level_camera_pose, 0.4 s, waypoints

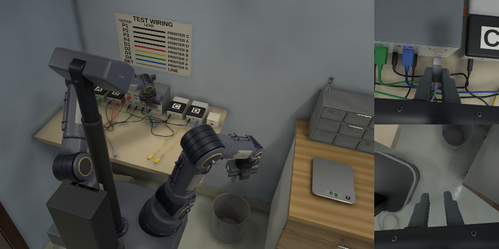R 225 980 791, -5 98 20, 98 0 20, 22. L -141 1023 1299, 13 91 40, 95 0 -31, 13. Base. Camera 1116, 2 66 75, 100 -3 0
R556745448495598520598500520022 L465756575513591540595500469013 B500500500

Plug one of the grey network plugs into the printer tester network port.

L466756579513591540595500469000
